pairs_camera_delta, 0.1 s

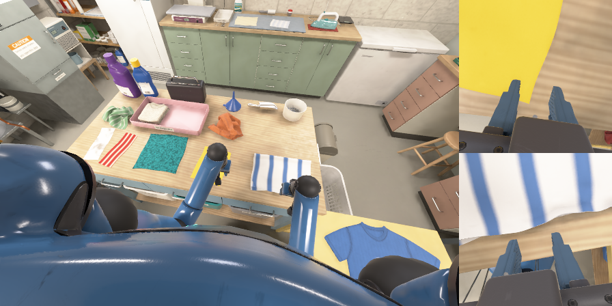R 271 189 721, 5 35 94, 98 18 -12, 42. L -41 96 775, 2 44 90, 98 18 -11, 39. Base. Camera 779, 0 -53 -85

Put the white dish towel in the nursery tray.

R: position x=-15 y=-5 z=+1 rotation rx=+3.0 ry=+0.4 rz=-0.2 grip=+2 | L: position x=+27 y=-18 z=+6 rotation rx=-1.0 ry=+0.0 rz=+0.0 grip=+2 | base forward=+0 left=+0 turn_left=+0.0
